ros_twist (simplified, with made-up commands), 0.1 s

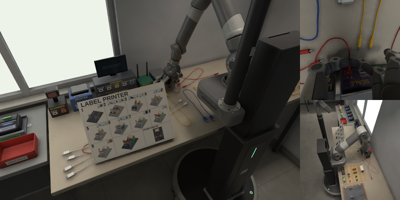R 473 153 33, 2 21 -98, -3 98 21, 0, tips 0 -14 158, 30 105 171, 0 8 160, -30 105 172. Base. Camera -501 703 816, 72 -30 -63, -40 -91 -2

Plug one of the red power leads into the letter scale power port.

twist: {linear: {x: 0.022, y: -0.006, z: 0.010}, angular: {x: 0.00, y: 0.00, z: 0.00}}
gripper: {position: 0.000}
thumb: {thumb_x: 0.000, thumb_y: 0.000, thumb_z: 0.000}
index: {index_x: 0.000, index_y: -0.030, index_z: 0.020}
middle: {middle_x: 0.000, middle_y: -0.009, middle_z: -0.009}
ring: {ring_x: 0.000, ring_y: -0.020, ring_z: 0.010}
cmd_vel: {linear: {x: 0.000, y: 0.000}, angular: {z: 0.00}}
